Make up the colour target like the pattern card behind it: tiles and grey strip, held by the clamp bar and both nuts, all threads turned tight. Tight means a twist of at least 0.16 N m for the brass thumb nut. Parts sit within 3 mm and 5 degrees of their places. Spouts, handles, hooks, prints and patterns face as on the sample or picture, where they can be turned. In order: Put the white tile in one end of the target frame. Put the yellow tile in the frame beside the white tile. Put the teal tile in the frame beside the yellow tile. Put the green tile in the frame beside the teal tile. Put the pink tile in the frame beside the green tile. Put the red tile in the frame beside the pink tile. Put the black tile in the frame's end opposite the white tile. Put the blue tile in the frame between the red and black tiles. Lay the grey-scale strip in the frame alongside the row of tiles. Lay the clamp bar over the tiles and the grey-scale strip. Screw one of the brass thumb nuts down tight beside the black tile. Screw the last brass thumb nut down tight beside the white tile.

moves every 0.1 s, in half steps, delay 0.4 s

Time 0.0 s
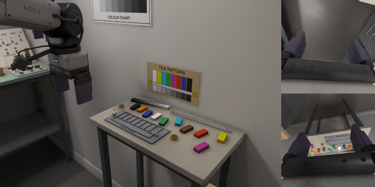C523 R458560379500600500427500569094e430498303 L405540478500600500573500431094e336506519

hold
B505500500
B517500500
B533500500
B547500500
B554500500
B553500500
B546500499
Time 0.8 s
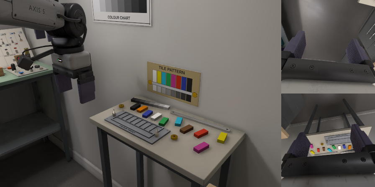C523 R461560382500600500427500569094e432498305 L408540481500600500573500431094e338506521

B534500499
B518500500
hold
hold
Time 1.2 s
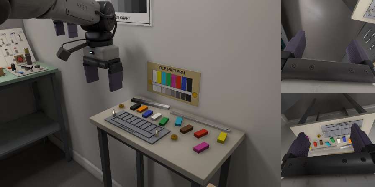C523 R477560399500600501427500569094e447498321 L424539498500600500573500431094e353506537

hold
hold
hold
hold
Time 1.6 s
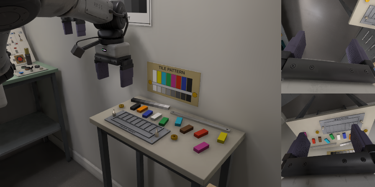C523 R481560403500600500427500569094e453498328 L429540503500600500573500431094e359506544

hold
hold
R503504497502498500500
R508508494
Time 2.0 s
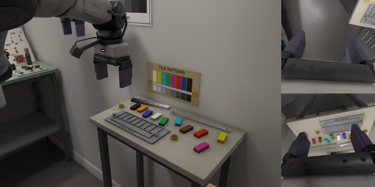C523 R481560403500600500427500569094e453498328 L429540502500600500573500431094e359506544

R511510490504496501500e503526486
R513514489505494503500e507536481
R514520487505490503500e507540481
R516524487505488503500e509546482
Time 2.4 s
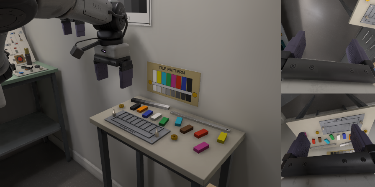C523 R482560403500600501427499568094e453498327 L429540503500600500573500431094e359506544

R517530490505486503500e513554483
R518534492507484504500e514558485
R519538497507482504500e517564488
R518544502507478504500e522568493
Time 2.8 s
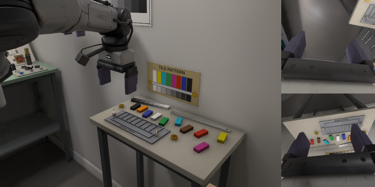C523 R485564400498600505423495564094e454505324 L429540503500600500573500431094e359506544

R516548510506474501500e528572503
R516548518506470501500e532570512
R516548527504466501500e536564521
R514548534502462500500e540560529
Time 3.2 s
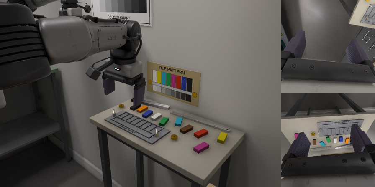C523 R489571399494599510416489553094e457518321 L429540503500600500573500431094e359506544

R512546542502460500500e545560536
R513542548500458498500
R514538553497456495500
R511532556496456493500e545532559 Le500498500
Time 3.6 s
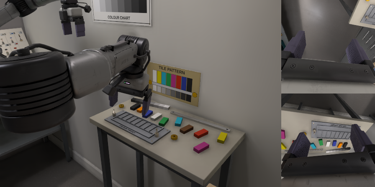C523 R492582404490599511406487531094e464532322 L429540503500600500573500431094e359506544

R510524558494454492500e546520563
R516516560492450490500e545508569
R517510558489454487500e541498568 Le500498500
R516504551487458486500e535490564
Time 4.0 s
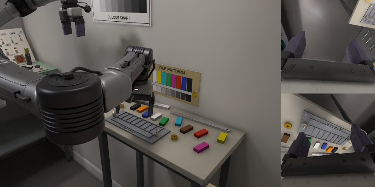C523 R495591414488599507401488499094e473544332 L429540503500600500573500431094e359506544

R518496546487458484500e532482562
R518492542487462484500e525476558 Le498500500
R520488536485466484500e519474554
R519484532485470486500e517472549
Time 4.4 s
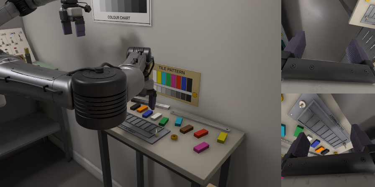C523 R498594427496600497406495466094e482546346 L429540503500600500573500431094e359506544

R518482525485472486500e512468542
R517482521487476486500e509466539
R517482516488482489500e506472532
R515482514490486491500e504480524
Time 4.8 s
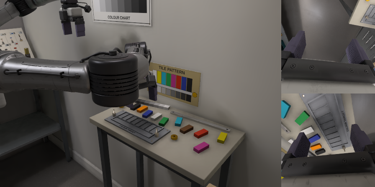C523 R502592435509599487419500441094e488542359 L429540503500600500573500431094e359506544

R512486509492488492500e503484521
R507490506493492494500e501488511
R503494503497496497500e500492506
hold
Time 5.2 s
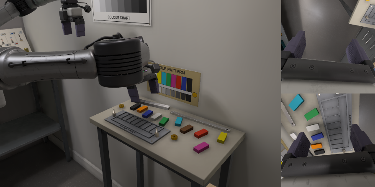C523 R506588439521596480430500429094e490535367 L429540503500600500573500431094e359506544

hold
hold
hold
R508518508
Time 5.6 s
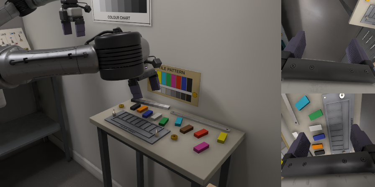C523 R507586441525594477434500425094e490532370 L429540503500600500573500431094e359506544

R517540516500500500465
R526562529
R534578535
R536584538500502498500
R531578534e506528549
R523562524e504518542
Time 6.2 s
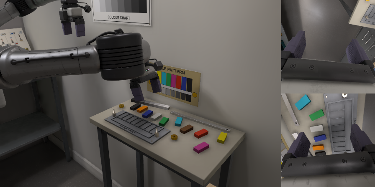C523 R509590442525594477434500425094e491534373 L429540503500600500573500431094e359506544

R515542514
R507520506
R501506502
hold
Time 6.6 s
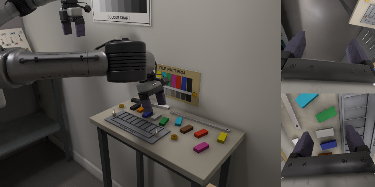C523 R516607450525594477433500426072e493540384 L429540503500600500573500431094e359506544

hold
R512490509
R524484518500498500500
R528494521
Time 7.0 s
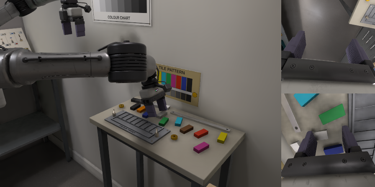C523 R518613452526594477433500426059e493542387 L429540503500600500573500431094e359506544

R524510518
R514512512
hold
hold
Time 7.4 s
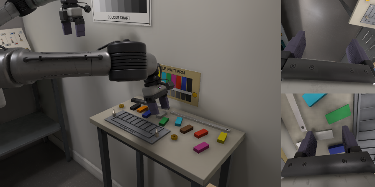C523 R522611455526594477434500425059e493541389 L429540503500600500573500431094e359506544

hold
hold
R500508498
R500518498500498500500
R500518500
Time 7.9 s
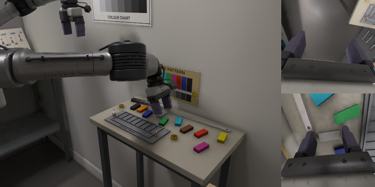C523 R524613457526594477434500425059e493542392 L429540503500600500573500431094e359506544

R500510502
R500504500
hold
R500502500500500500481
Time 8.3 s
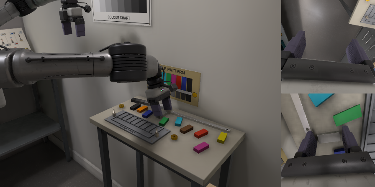C523 R524615456526594477434500425059e493543392 L429540503500600500573500431094e359506544

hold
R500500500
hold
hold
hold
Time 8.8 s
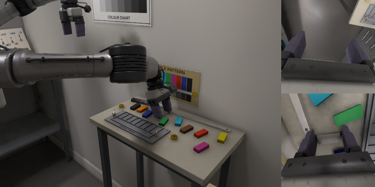C523 R524616456526594478434500425059e493544393 L429540503500600500573500431094e359506544

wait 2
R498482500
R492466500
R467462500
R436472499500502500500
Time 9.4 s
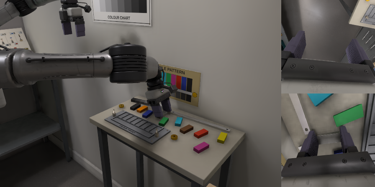C523 R524616456526594478434500425051e493544393 L429540503500600500573500431094e359506544

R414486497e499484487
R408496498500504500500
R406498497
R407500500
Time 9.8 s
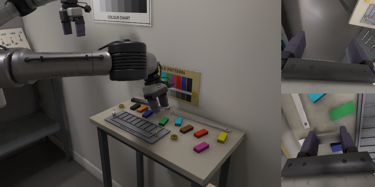C523 R519610456526594478434501425051e493542391 L429540503500600500573500431094e359506544

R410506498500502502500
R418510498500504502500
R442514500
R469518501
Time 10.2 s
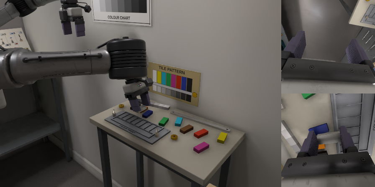C523 R499608456526594477433501426051e493540389 L429540503500600500573500431094e359506543

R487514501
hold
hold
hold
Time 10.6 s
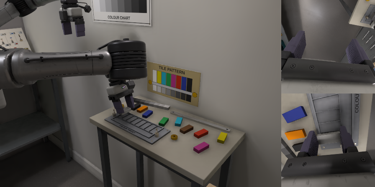C523 R484611456525594477431501427051e493541391 L429540503500600500573500431094e359506543

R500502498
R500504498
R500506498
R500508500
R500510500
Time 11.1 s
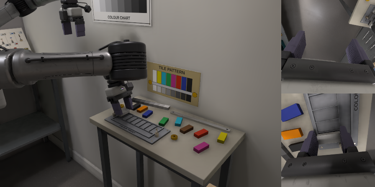C523 R483612456525594477431500427051e493542392 L429540503500600500573500431094e359506543

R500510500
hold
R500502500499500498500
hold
